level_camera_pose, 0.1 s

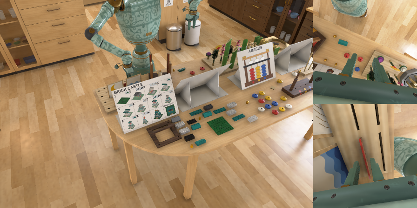R -242 1129 1482, 0 100 0, -48 0 88, 28. L 275 879 1843, 0 100 0, 80 0 60, 40. Base. Camera 1209, -1 69 72, 100 2 0
R440782620500600500452500588028 L569720711500600500580500560040 B500500500

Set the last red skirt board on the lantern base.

R440788621500600499452501588028
